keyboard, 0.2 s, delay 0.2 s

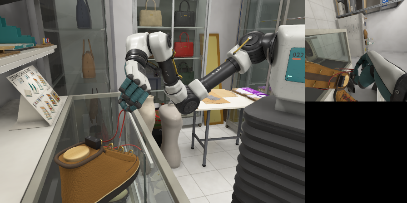R -78 190 507, -54 76 -37, 57 1 -82, 0, tips 18 39 108, 19 51 109, 7 46 62, -10 43 56, -22 42 51. Base. Camera 446, 0 31 95, 100 0 0

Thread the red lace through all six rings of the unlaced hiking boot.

-
